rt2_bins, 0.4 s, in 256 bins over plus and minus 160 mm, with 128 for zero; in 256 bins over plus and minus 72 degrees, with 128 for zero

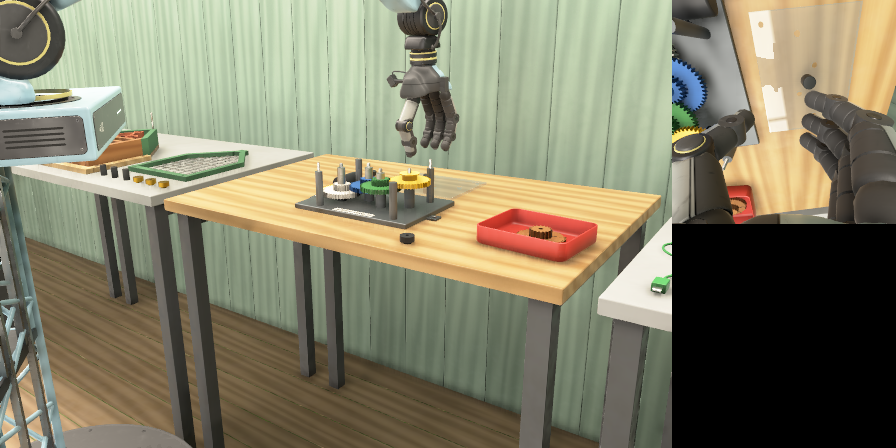R 821 283 119, 5 4 -100, 85 52 6, 59, tips 0 -49 176, 30 33 178, 0 33 178, -30 33 178. Base. Camera 354 -1092 387, 17 94 -30, 98 -19 -3

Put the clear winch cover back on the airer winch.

0 141 151 113 128 128 107 189 128 136 128 128 126 128 128 126 128 128 125 128 128 128 128
